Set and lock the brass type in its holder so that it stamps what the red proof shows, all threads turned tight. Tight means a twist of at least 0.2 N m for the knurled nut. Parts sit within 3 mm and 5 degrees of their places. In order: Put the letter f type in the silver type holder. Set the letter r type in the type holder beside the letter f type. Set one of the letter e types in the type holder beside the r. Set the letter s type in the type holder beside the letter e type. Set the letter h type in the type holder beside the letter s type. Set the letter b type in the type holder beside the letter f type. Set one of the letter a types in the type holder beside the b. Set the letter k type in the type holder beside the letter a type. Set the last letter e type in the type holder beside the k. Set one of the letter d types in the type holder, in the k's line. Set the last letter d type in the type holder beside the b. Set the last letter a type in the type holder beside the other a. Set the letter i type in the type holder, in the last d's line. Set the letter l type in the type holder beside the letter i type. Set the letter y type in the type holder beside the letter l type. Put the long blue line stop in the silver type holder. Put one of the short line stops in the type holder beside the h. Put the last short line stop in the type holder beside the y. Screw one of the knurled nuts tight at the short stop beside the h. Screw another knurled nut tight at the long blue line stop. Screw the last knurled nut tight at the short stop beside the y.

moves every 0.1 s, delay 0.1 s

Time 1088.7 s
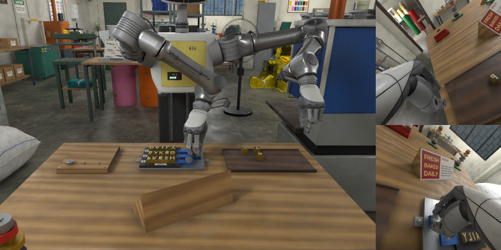C520 R508609483499600498429498430017t516534634i526567635m507568635r489544563e456511498 L604586487500600500493500600014t515471634i516427636m507453580r489457571e641508589

R499499500500559500500t501517494e520529501
R498499500500559500500t501517495r500501498
R498499500500559500500t501517495
R498499500500559500500t501517495r500502499e503523499 Le500500498
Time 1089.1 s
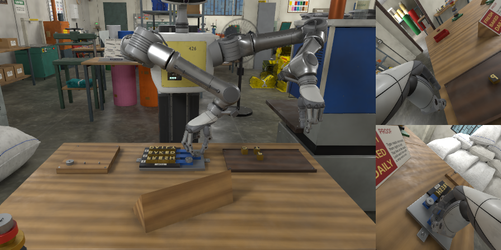C520 R508609482498600500401498510017t516534634i526567635m507568634r489546561e461523498 L604586487500600500493500600014t515471634i516427636m507453580r489457571e641509589

R497500500500559499500t501517494
R497499500500559499500t501518494m500495498
R497499500500559499500t501517494
R497500501500560499500t502518494
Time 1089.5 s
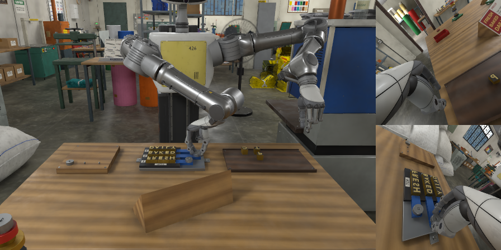C520 R508609482498600502444498583017t516534634i526567635m507568634r489547560e455532496 L604586487500600500493500600014t515471634i516427636m507453580r489457571e641508589

R497499501500560499500t501517494
R497499501500560499500t502517494e448508495
R497499502500560499500t502517494
R497499502499560499500t502517495
